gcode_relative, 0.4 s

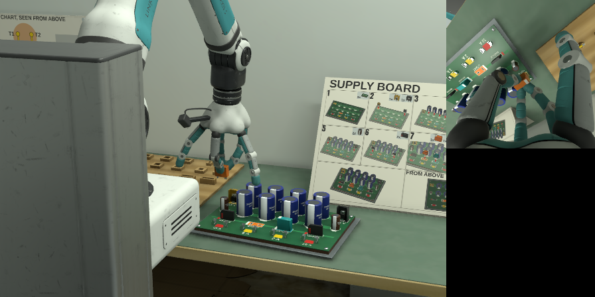R 580 14 116, 6 10 -99, 100 -6 6, 8, tips 0 -11 145, 89 -29 145, 6 10 145, -6 10 145, -89 -29 145. Base. Camera -782 -509 607, 89 34 -30, 35 -94 -1

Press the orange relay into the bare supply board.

G91 G1 X-45.7 Y-82.5 Z-32.7 A-0.3 B0.2 C-1.1 S27.6
